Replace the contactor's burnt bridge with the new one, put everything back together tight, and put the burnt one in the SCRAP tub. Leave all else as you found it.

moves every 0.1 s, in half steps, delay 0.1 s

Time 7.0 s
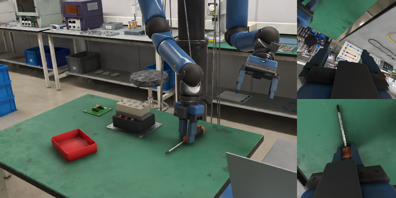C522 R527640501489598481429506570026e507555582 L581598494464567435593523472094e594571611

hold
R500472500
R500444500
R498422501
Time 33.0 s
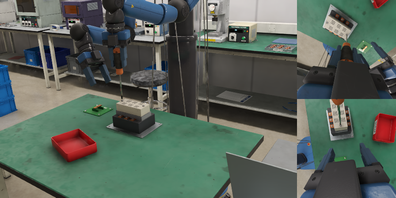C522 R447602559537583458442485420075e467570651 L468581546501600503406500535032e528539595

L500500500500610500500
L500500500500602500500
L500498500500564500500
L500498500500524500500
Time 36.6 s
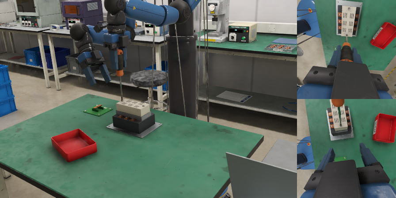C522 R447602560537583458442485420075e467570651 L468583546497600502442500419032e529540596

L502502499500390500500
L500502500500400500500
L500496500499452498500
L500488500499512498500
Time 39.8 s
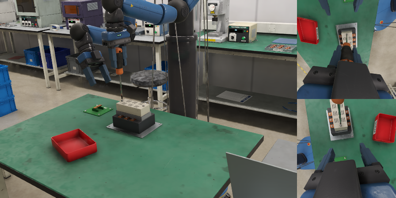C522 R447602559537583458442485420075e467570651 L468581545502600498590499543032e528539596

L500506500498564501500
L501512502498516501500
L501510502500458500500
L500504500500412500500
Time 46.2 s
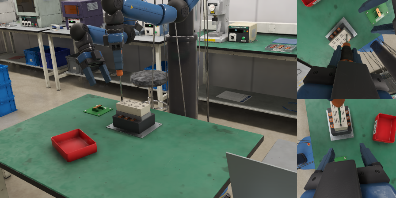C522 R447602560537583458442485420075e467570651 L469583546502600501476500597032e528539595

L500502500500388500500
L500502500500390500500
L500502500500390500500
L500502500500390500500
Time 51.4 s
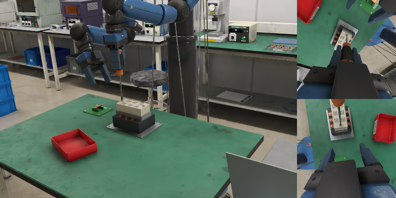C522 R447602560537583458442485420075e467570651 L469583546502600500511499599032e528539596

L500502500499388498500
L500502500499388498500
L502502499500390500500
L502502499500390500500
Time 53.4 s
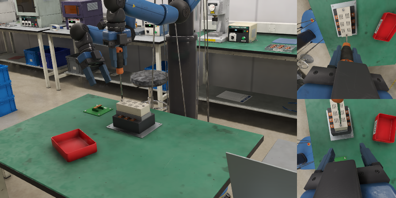C522 R447602559537583458442485420075e467570651 L468581546499600502409500460032e529539595

L500498500502610499500
L500498500502610499500
L500498500500610500500
L500498500500610500500
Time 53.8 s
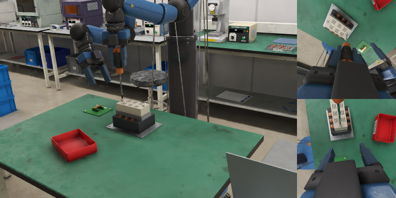C522 R447602559537583458442485420075e467570651 L468581546501600503409500541032e528538595

L503498501500610500500
L503500501500610500500
L500500500500610500500
L500498500500610500500
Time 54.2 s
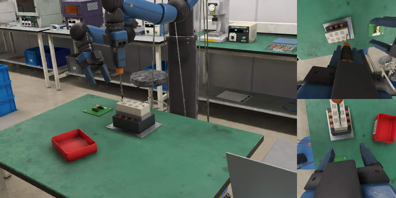C522 R447602559537583458442485420075e467570651 L469581546503600501469500595032e527538595

L500498500500602500500
L500500500500564500500
L500498500500524500500
hold
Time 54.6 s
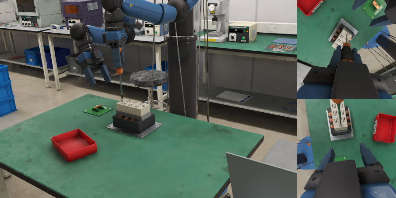C522 R447602559537583458442485420075e467570651 L469581545503600500518500598032e527538596

hold
L500500500501546502500
L501500502501592502500
L501500502501608502500
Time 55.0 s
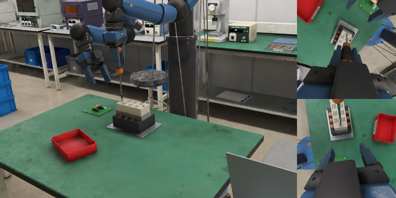C522 R447602559537583458442485420075e467570651 L469581545502600499541500591032e527539596

L500498500500610500500
L500498500500610500500
L500500500500610500500
L500500500500610500500
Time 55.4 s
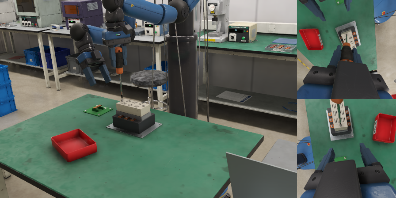C522 R447602559537583458442485420075e467570651 L468581545501600498595499531032e528540596

L500500500500602500500
L501506502500564500500
L501512502500516500500
L500510500500460500500
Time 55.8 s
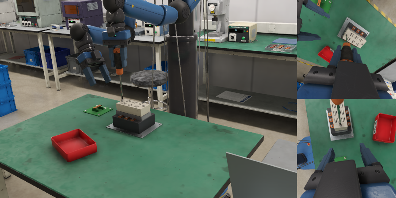C522 R447602559537583458442485420075e467570651 L468582545500600498597500474032e529541597

L503504501500416500500
L503502501500398500500
L501502502502396499500
L500502500502396499500
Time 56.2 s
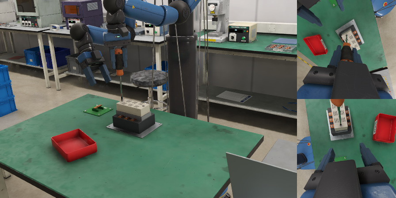C522 R447602560537583458442485420075e467570651 L469582545501600498591500542032e528540596

L501502502502396499500
L501502502502396499500
L501502502502396499500
L501502502500396500500
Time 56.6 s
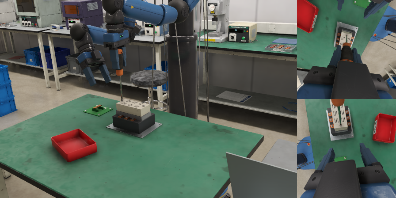C522 R447602559537583458442485420075e467570651 L469582545502600500544500590032e528539596

L501502502500396500500
L500502500502396499500
L500502500502396499500
L500502500502396499500
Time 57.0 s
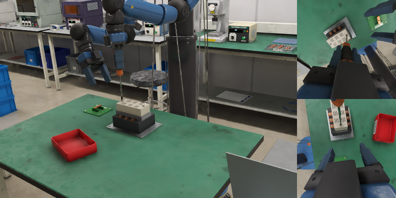C522 R447602560537583458442485420075e467570651 L469582546501600502458499591032e528539595

L500502500500396500500
L501502502500396500500
L500502500500396500500
L500502500502396499500
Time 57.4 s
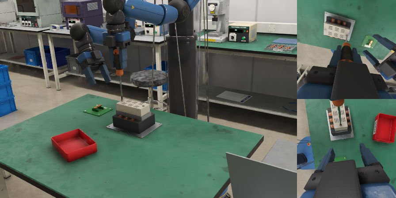C522 R447602560537583458442485420075e467570651 L468582546500600502406499535032e528539595

L500502500502396499500
L500502500500396500500
L500502500500396500500
L500502500500396500500
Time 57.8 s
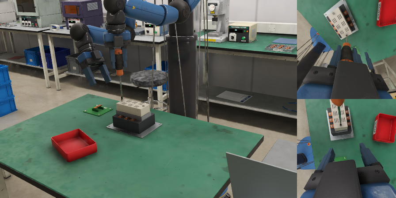C522 R447602559537583458442485420075e467570651 L468582546498600502409499458032e529540595

L500502500502396499500
L500502500502396499500
L500502500500396500500
L500502500499396498500
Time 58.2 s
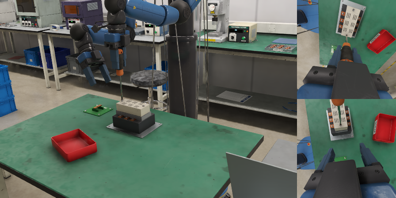C522 R447602559537583458442485420075e467570651 L468582545497600501465500406032e529541596

L500502500500396500500
L500502500500398500500
L500500500502404499500
L500494500502440499500
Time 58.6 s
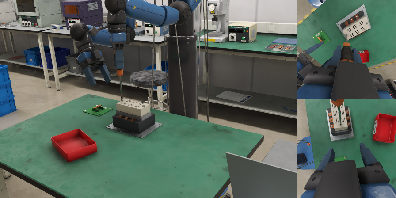C522 R447602560537583458442485420075e467570651 L468582545498600499540500408032e529541596

L500488500500480500500
L500488500
L501492502
L501496502500500500500
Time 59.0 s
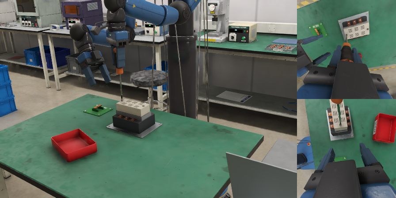C522 R447602559537583458442485420075e467570651 L468581545498600499548500412032e529541596

hold
L502500499500504500500
L505500497499530498500
L508498495499560498500
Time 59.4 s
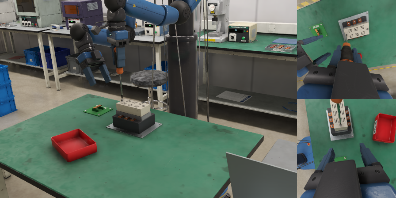C522 R447602559537583458442485420075e467570651 L469581545498600499539499408032e529541596

L512498492499582498500
L513498491497598499500
L513498491497606499500
L513498491499606498500
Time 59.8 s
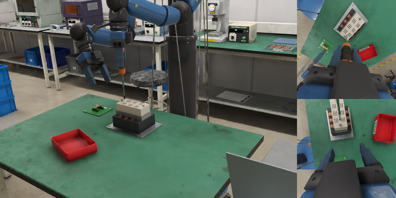C522 R447602559537583458442485420075e467570651 L471581543498600498480498402032e530541596

L515500490499606498500
L515500490499608498500
L513498491496608498500
L513498491496608498500
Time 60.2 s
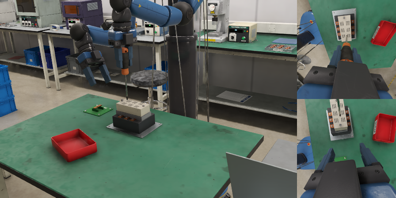C522 R447602559537583458442485420075e467570651 L474580541498600498410498456032e532542595

L515498490498606497500
L515498490499606498500
L515498490499608498500
L513500491498608497500
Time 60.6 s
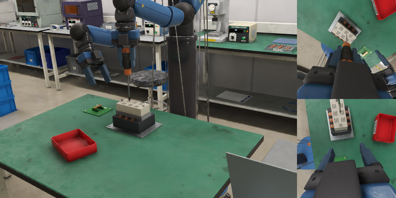C522 R447602559537583458442485420075e467570651 L478580539498600498406499535032e534543594

L513498491498608497500
L513498491499608498500
L515498490499606498500
L515498490498606497500
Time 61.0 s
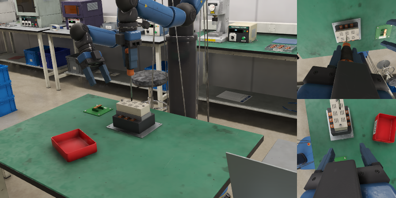C522 R447602559537583458442485420075e467570651 L480580537498600498452501588032e535543593

L515498490498608497500
L513498491499608498500
L513498491499608498500
L515498490498608497500
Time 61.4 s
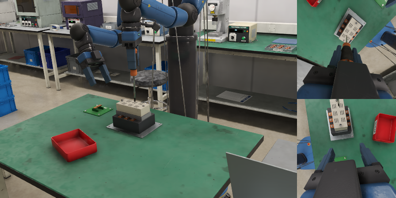C522 R447602559537583458442485420075e467570651 L483580535499600498530502595032e536543592

L515500490498608497500
L515500490499608498500
L513498491499606498500
L513498491499606498500
